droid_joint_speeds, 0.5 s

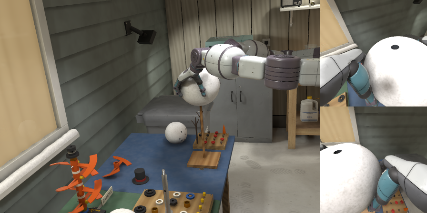R joints 45 73 -16 114 59 -73 80, 681 -462 407, 28 41 -87, 77 -64 -6, 108, tips 8 -7 151, 24 125 153, 6 118 154. L joints 110 2 -92 67 90 -53 43, 775 -324 421, -21 -28 -94, -86 51 4, 115, tips 4 8 150, 20 -133 149, 4 -120 154. Torso joints 536. Base. Camera 952 1335 914, 0 -95 -32, -99 4 -10

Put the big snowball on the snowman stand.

[-0.36, -0.03, -0.06, -0.09, -0.15, 0.43, -0.09, 0.20, 0.024, 0.011, 0.000, 0.006, -0.013, 0.003, 0.000, 0.000, 0.000, -0.18, 0.01, -0.22, 0.08, -0.27, 0.24, 0.32, 0.17, 0.015, -0.031, 0.008, 0.010, 0.025, 0.008, 0.000, 0.007, 0.000, -0.001, 0.000, 0.000, 0.000]
